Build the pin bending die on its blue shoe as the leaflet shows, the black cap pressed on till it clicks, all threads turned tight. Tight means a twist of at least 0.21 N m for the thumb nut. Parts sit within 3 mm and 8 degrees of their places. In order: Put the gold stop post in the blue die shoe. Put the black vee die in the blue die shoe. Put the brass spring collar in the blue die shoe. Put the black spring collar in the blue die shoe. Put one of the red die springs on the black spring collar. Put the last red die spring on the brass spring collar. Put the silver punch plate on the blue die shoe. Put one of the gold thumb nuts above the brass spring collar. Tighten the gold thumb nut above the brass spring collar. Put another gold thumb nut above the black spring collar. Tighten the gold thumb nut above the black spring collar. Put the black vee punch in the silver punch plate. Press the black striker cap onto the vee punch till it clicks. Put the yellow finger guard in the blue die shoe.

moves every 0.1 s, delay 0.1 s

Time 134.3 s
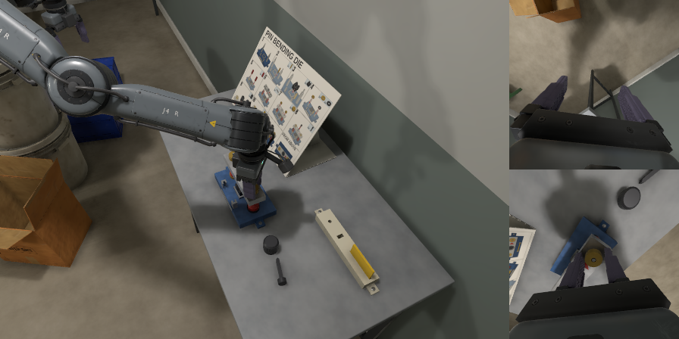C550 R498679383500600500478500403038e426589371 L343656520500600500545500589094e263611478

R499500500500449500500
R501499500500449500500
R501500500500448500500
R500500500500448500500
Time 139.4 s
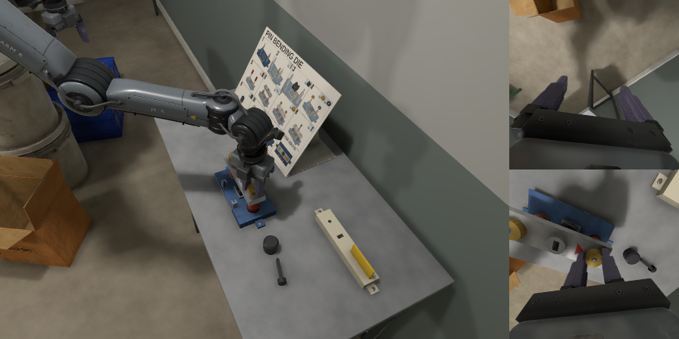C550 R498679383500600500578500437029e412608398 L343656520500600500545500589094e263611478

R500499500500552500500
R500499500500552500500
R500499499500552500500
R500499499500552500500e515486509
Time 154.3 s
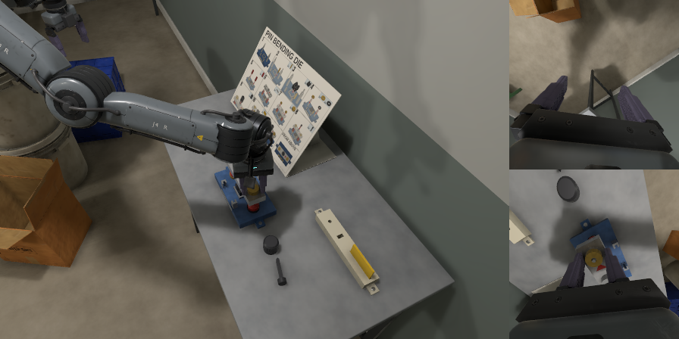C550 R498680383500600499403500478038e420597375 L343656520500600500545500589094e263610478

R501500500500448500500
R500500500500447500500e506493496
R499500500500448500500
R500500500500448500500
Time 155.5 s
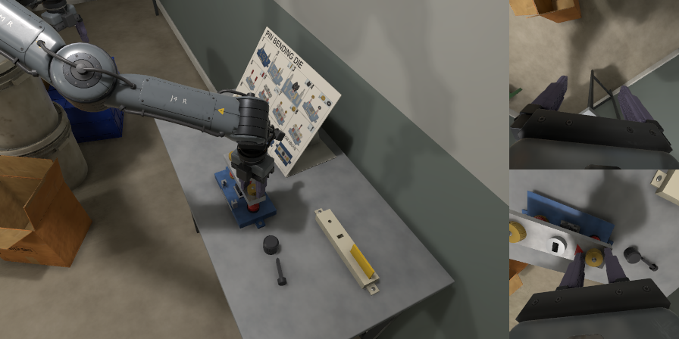C550 R498680383500600500587500450038e429584370 L343656520500600500545500589094e263611478

hold
R499500500500500500477
hold
hold
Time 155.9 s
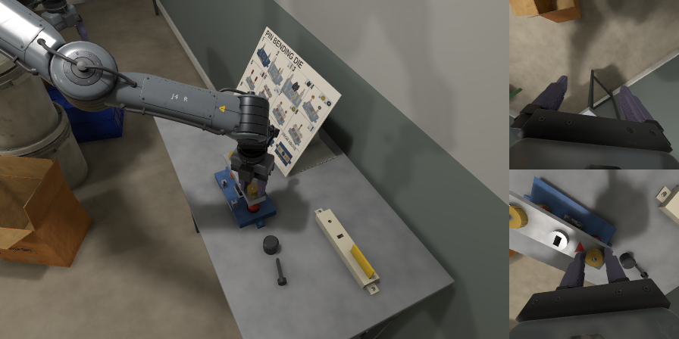C550 R498680383500600500591499459038e430584370 L343656520500600500545500589094e263611478

hold
hold
R500500500
hold
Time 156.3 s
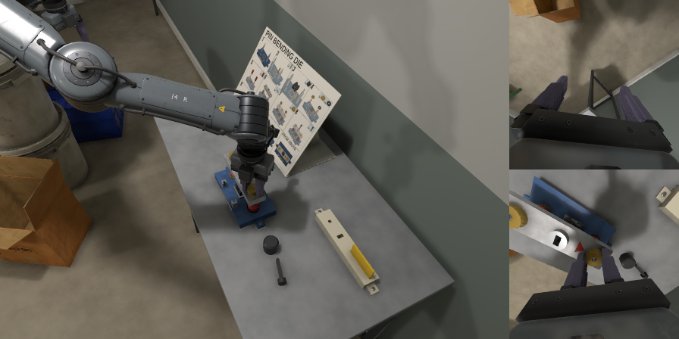C550 R498680383501600500591499459028e429584370 L343656520500600500545500589094e263611478

hold
R500500500500522501500e496504503
R500500500500544501500
R500500500501551500500
R500500500501551500500
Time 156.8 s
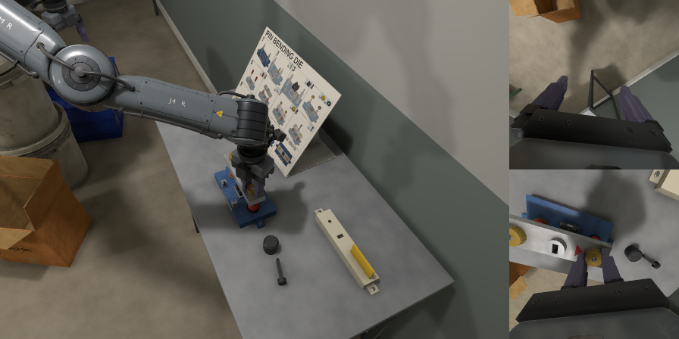C550 R498680383500600499573500431028e429586371 L343656520500600500545500589094e263611478

R500500500500551500500
R500500500500552500500
R500500500500552500500
R500500500500552500500e493511503
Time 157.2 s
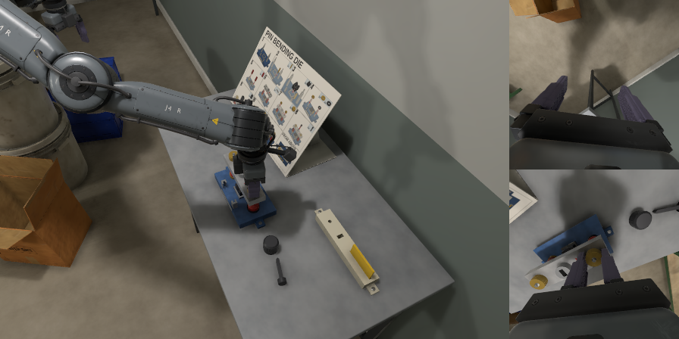C550 R498680383500600500503500400028e427588371 L343656520500600500545500589094e263611478

R500500500500551500500
R500500500500551500500
R500500500500552500500
R500500500500551500500
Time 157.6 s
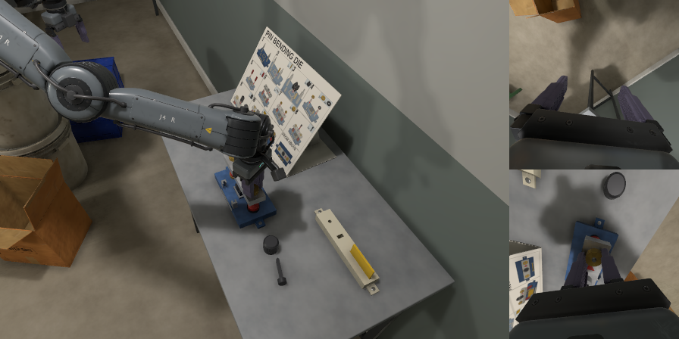C550 R498680383500600500431500428028e424593373 L343656520500600500545500589094e263611478

R500500500500551500500e490513508
R500500500500551500500
R500500500500551500500
R500500500500552500500
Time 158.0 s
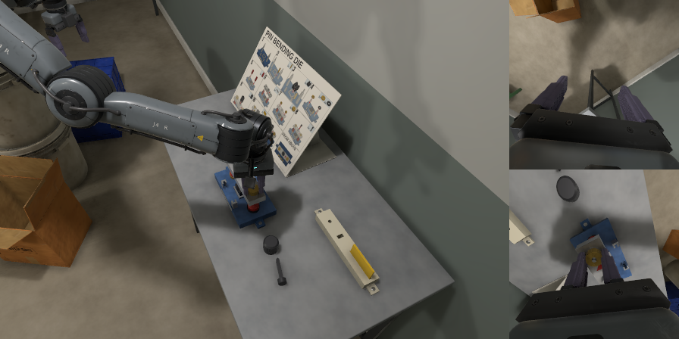C550 R498680383500600500400500497028e420598376 L343656520500600500545500589094e263611478

R500500500500552500500
R500500500500551500500
R500500499500551500500
R500500500500551500500
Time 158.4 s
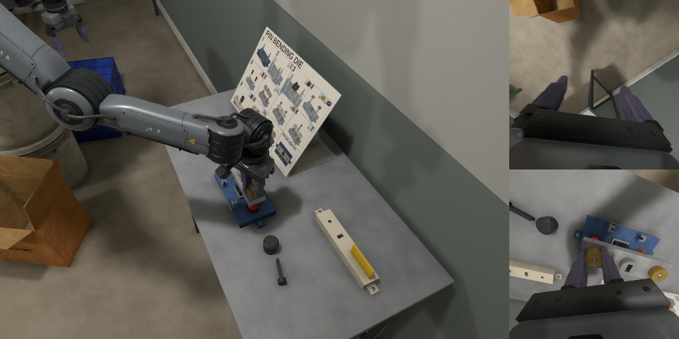C550 R498680383500600500428500569028e415603380 L343656520500600500545500589094e263611478

R500500500500551500500
R500500500500551500500
R500500500500551500500
R500500500500552500500
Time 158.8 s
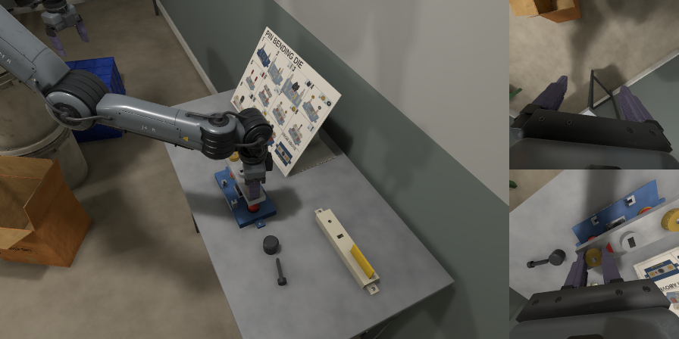C550 R498680383500600500497500600028e411608386 L343656520500600500545500589094e263611478

R500500500500553500500
R500500500500553500500
R500500499500552499500
R500500500499552499500
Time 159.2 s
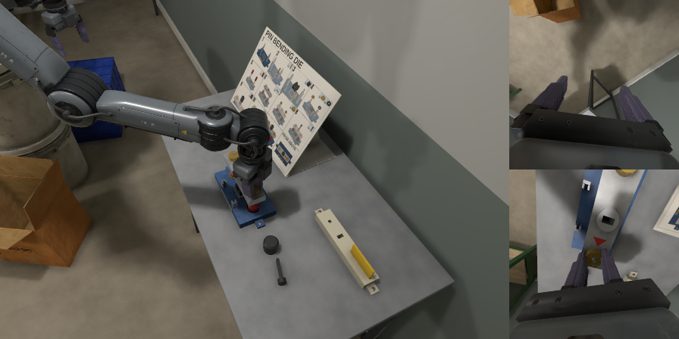C550 R498680383500600500569500572027e409610391 L343656520500600500545500589094e263611478

R500500500500552500500
R500500499500548500500
R500500499500530500500
R500500499499511500500
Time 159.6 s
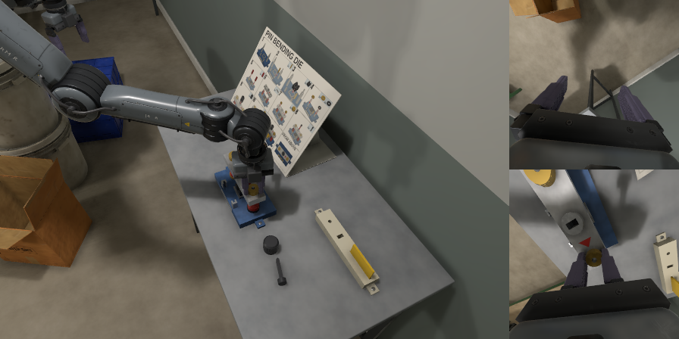C550 R498680383500600500600500504028e409609395 L343656520500600500545500589094e263611478

hold
hold
R500500500500500500510
hold
hold
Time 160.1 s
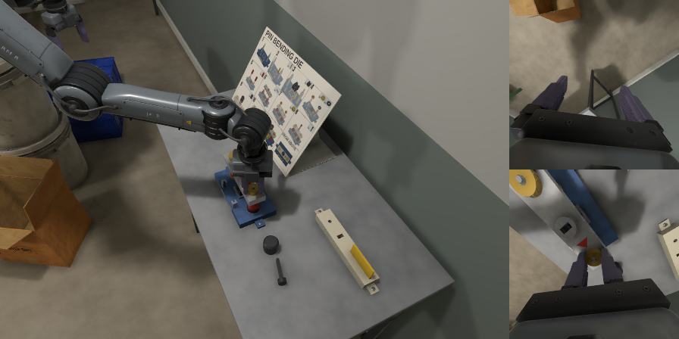C550 R498680383500600500600500496027e410609395 L343656520500600500545500589094e263611478

R500501500500501500500
hold
hold
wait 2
R500486500
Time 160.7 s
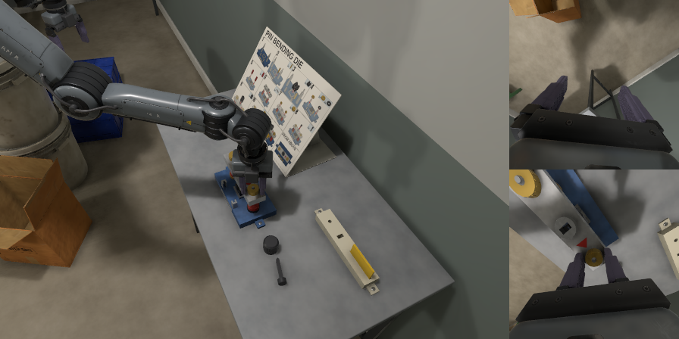C550 R498680383500600500600500495037e410609395 L343656520500600500545500589094e263611478

R500474499500499500508
R498476494500494500500
R496485490500489500500
R495491487500488500500
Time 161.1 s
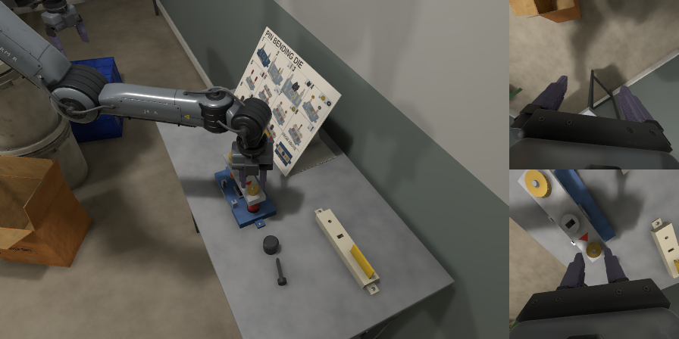C550 R497672382500600500600500499037e408610393 L343656520500600500545500589094e263611478

R496494488500490501500
R498497492500494501500
hold
hold
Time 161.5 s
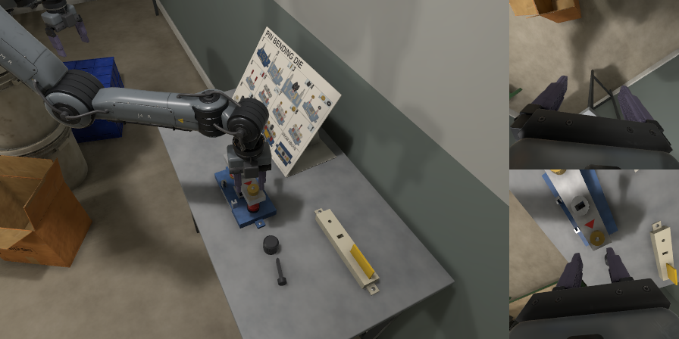C550 R496669377500600500599500513045e407611391 L343656520500600500545500589094e263611478

hold
B501500499
B505501496
B513502490
B523504483
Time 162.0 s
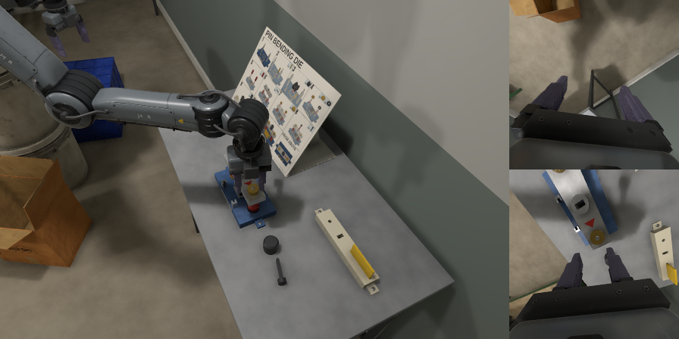C550 R496669377500600500599500513045e407611391 L343656520500600500545500589094e264611479

B532505476
B541506469
B548507464
B554508459
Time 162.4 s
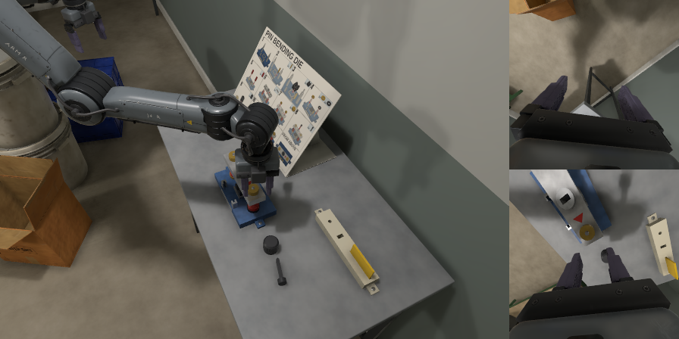C550 R501669373500600500600500506045e414611394 L359656527500600500552500586094e277611491

B559508455
B563508452
B566508450
B567509449
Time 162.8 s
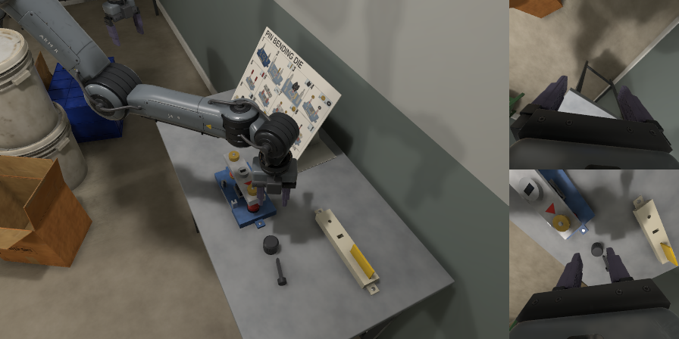C550 R511669365500600500600500492045e427611397 L391656537500600500563500578094e305611513

B567509449
B565508450
B562508452
B558508456
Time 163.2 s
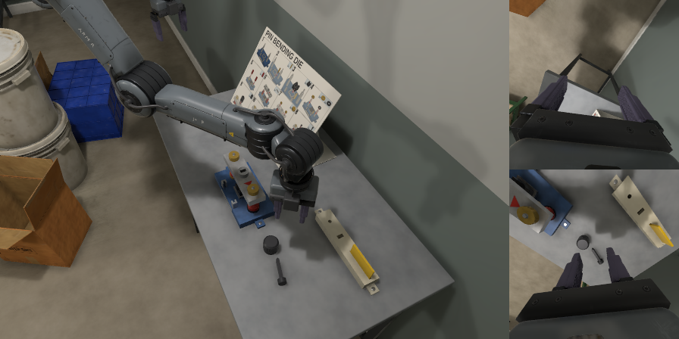C550 R520669355500600500597500477045e442611399 L429656543500600500574500567094e340611532

B553507460
B546506465
B539506470
B530505477
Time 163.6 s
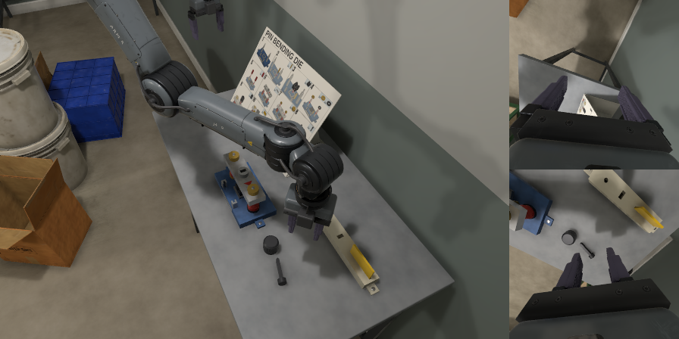C550 R527669345500600500594500465045e455611399 L460656542500600500582500557094e370611543

B521504484
B512502491
hold
hold
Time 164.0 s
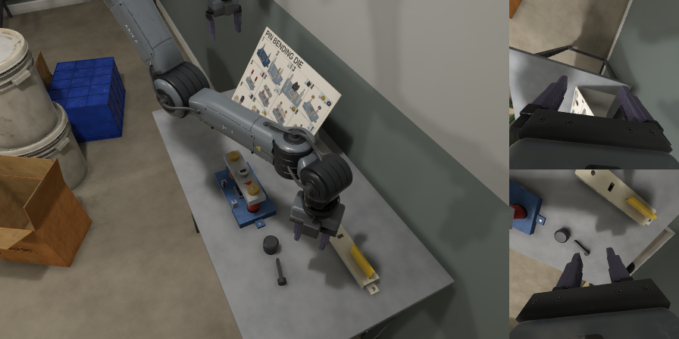C550 R529669340500600500591500460045e460611398 L473656541500600500585500553094e383611547

hold
hold
hold
hold
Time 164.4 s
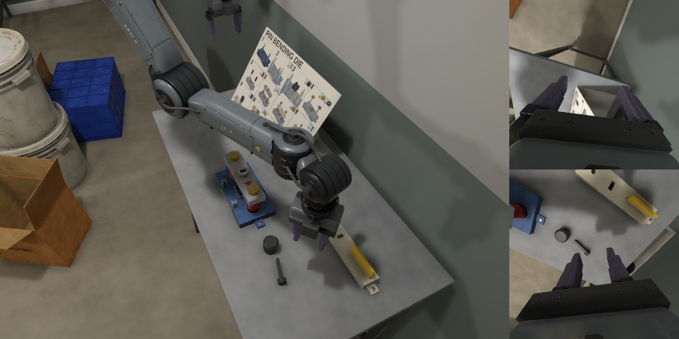C550 R529669340500600500591500460045e460611398 L472656541500600500585500553094e383611547

R494505495500495500500
R488511490500490500500
R484520487500486500500
R484527486500483500500
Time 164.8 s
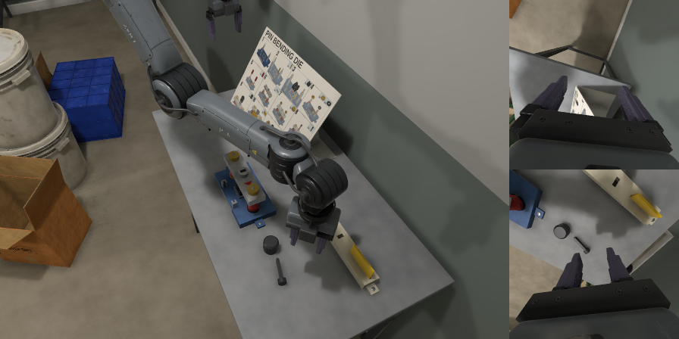C550 R526671338500600500594500466045e459611398 L473656541500600500585500553094e383611547

R484530486500482500500
R485531487500483500500
R486532488500483499500
R488531489500483499500
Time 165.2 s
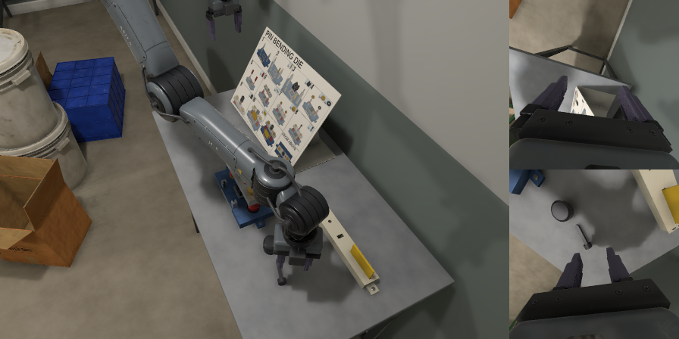C550 R520684332499600500600501492045e457611395 L473656541500600500585500553094e383611547

R491526493500486500500
R495519496499490500500
R498511499
R499504499500499500500
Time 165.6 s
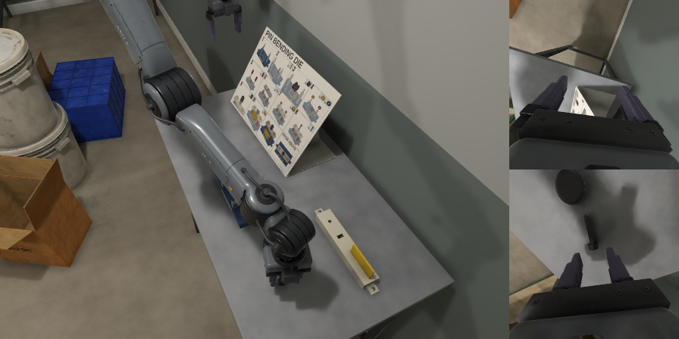C550 R516696329500600500599500514045e457609390 L473656541500600500585500553094e383611547

hold
R501499500
hold
hold
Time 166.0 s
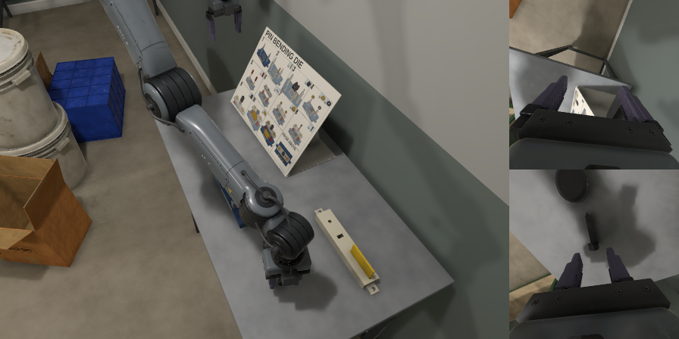C550 R515697328500600500599500514045e457608389 L473656541500600500585500553094e383611547

R501511500500499500500
R501521500500499500483
R501520500
R500514500
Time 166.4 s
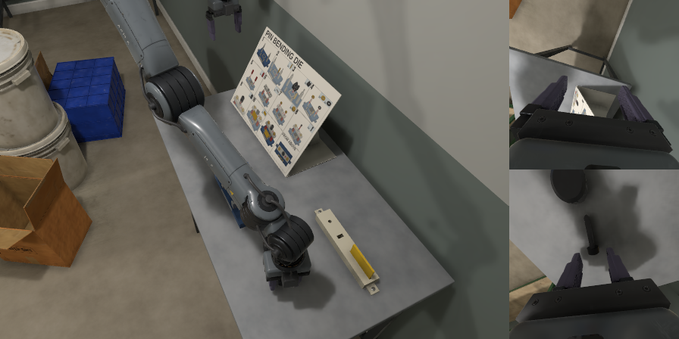C550 R516701329500600500599500515045e460606387 L473656541500600500585500553094e383611547

R500508500
hold
hold
R500500500500500500483
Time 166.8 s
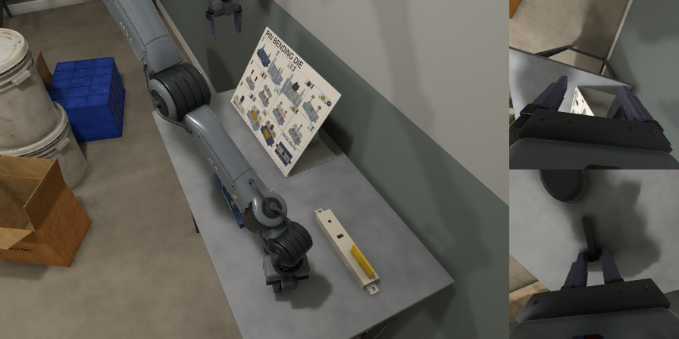C550 R516705329500600500599500515028e463603384 L473656541500600500585500553094e383611547

hold
hold
hold
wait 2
R500494500
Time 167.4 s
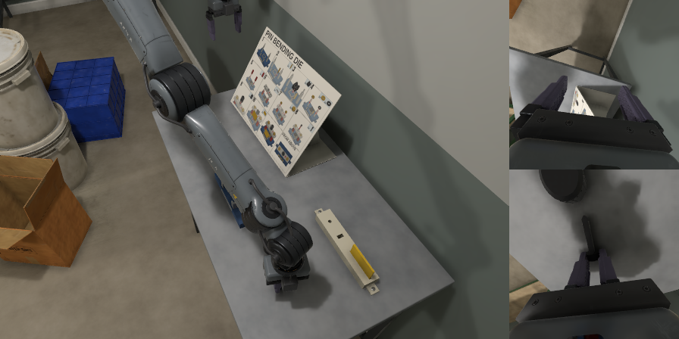C550 R516705329500600500599500515021e463603384 L473656541500600500585500553094e383611547

R500488500499499499500
R499485500497496499500
R498482500494492499500
R499478502491488498500
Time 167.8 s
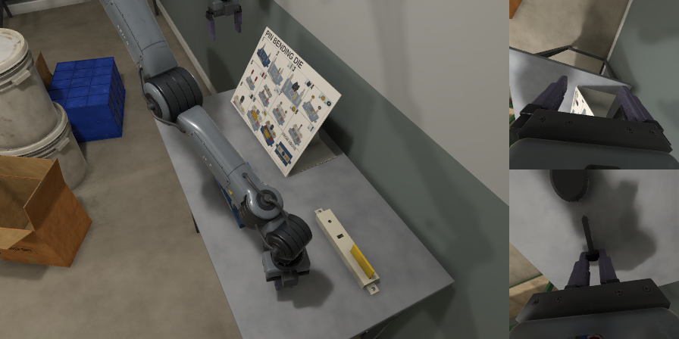C550 R516700329501600497598500520021e458608389 L473656541500600500585500553094e383611547

R498476505489486497500
R497476508488485496500
R496477510489485495500
R496477512490485494500
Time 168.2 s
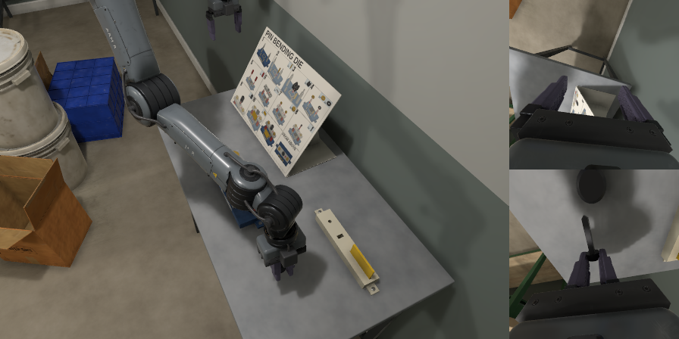C550 R515689331508598481592500540021e444616397 L473656541500600500585500553094e383611547

R496478513490485494500
R495480514490485494500
R495480516490485493500e461503509
R495481517491486492500e461501509
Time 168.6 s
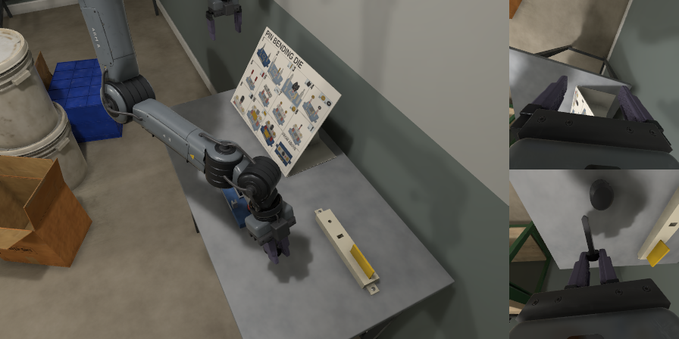C550 R513680337523592469580500560021e428621404 L473656541500600500585500553094e383611547

R495482517491486492500e464500511
R495482519492485491500e465498513
R495483520492485491500e465496512
R494484520492485490500
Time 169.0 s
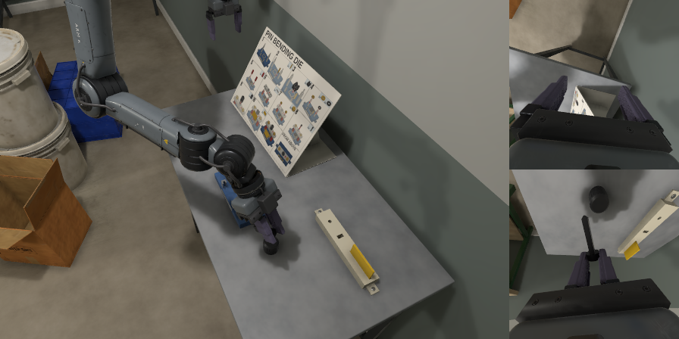C550 R510671346542584465565500576021e411620409 L473656541500600500585500553094e383611547

R494484521493485490500
R494484522494485489500
R494485522495486489500
R493486523495486489500
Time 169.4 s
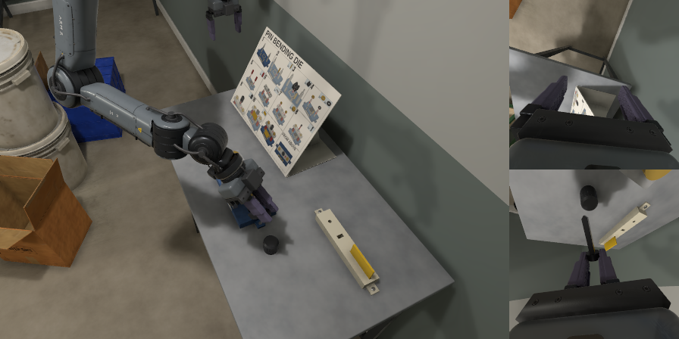C550 R508664355562572468546500589021e396617414 L473656541500600500585500553094e383611547

R493487524496485489500
R493487525496485488500
R493487525497485488500
R492489526498485488500
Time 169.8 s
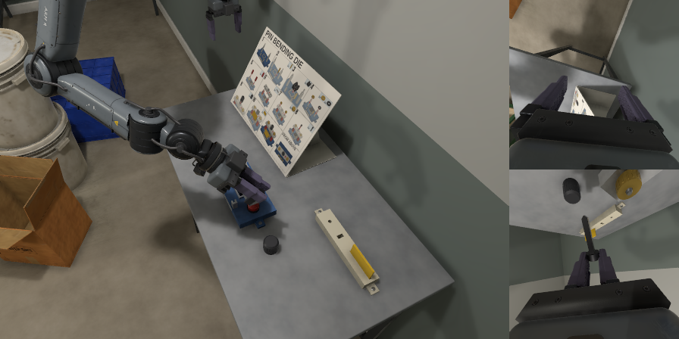C550 R505658366579558479525500597021e384612417 L473656541500600500585500553094e383611547

R491489526498485488500
R491490527499485488500
R491491527500485488500
R491493527500485487500
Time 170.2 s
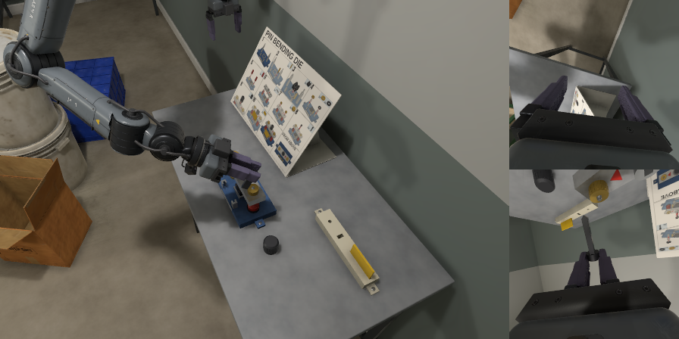C550 R501654378591542498503500600021e376607418 L472656541500600500585500553094e383611547

R490495528501485488500
R490497528502485488500
R490501527502485488500
R490506526503485488500
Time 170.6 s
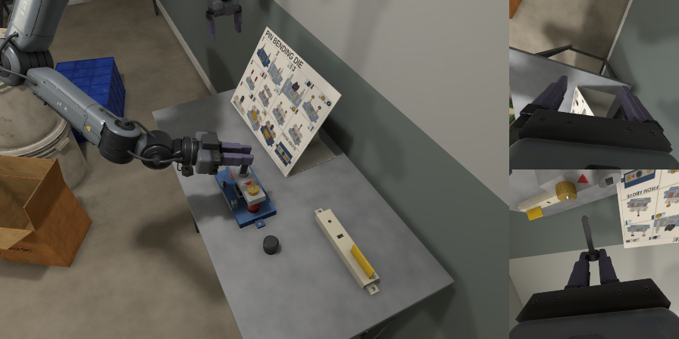C550 R496652390595524519480500598021e372603414 L473656541500600500585500553094e383611547

R491511523504486489500
R495513515503488491500
R498512507502491493500
R499507502502495496500
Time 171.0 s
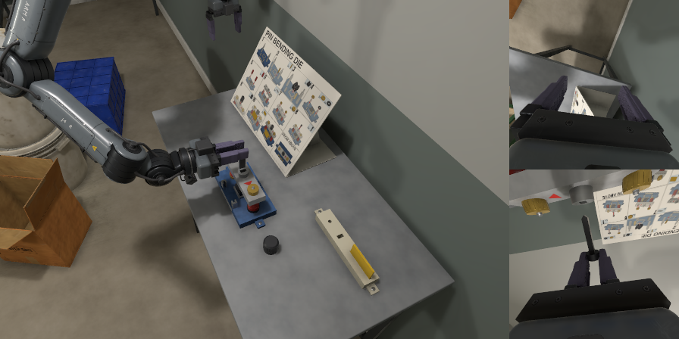C550 R493657399592508539461500592021e375604406 L473656541500600500585500553094e383611547

R499502501501498499500
hold
hold
hold
R503503500498501504500
